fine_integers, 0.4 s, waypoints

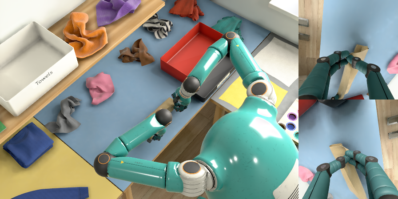R 431 -114 60, 32 0 -95, -91 28 -30, 0, tips 0 -3 142, 12 0 143, -12 7 146. L 419 90 67, 33 0 -94, 92 21 32, 0, tips 0 5 143, 12 -6 145, -12 -7 145. Base. Camera -197 725 1614, 40 -41 -82, -76 -65 -4
43084,-11405,5966,-17190,22961,-2738,0,0,-302,14227,1152,48,14302,-1151,691,14582,41872,9002,6670,17954,22274,3021,0,0,461,14307,1152,-556,14483,-1152,-708,14499,0,0,0

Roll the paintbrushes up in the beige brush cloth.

42297,-11383,4563,-17648,23161,-2316,0,0,1093,13426,1152,-728,13910,-1151,-654,13897,40978,8949,4950,18386,22426,2537,0,0,-998,13420,1151,617,13916,-1152,548,13921,-18,-9,4
